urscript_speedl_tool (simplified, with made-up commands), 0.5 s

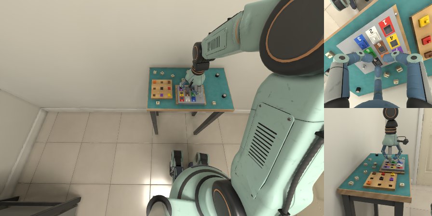R 164 584 380, 1 100 -2, -49 2 87, 26, tips 0 -21 132, 18 10 133, -18 11 133. Base. Camera 1429, 0 91 41, 100 0 0

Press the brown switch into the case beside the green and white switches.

speedl(in_tool([0.103, 0.187, -0.002, -0.01, -0.01, 0.00]), a=5)
rq_move(206)
set_thumb([0.000, -0.002, 0.000])
set_index([0.000, 0.000, 0.000])
set_middle([0.000, 0.000, 0.000])
set_base([0.000, 0.000, 0.000])
